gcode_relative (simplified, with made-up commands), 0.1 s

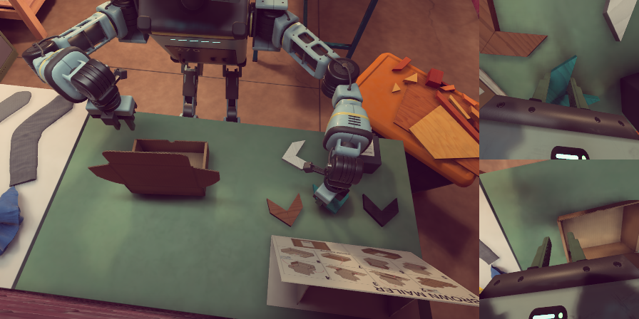R 524 -166 180, -7 -1 -100, -3 100 -1, 32. L 646 450 29, 0 1 -100, -77 63 1, 34. Base. Camera 981 189 899, -46 -1 -89, -7 100 2

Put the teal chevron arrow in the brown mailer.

T2 G91 G1 X0.0 Y0.2 Z11.9 A0.0 B0.0 C0.0 S26.2
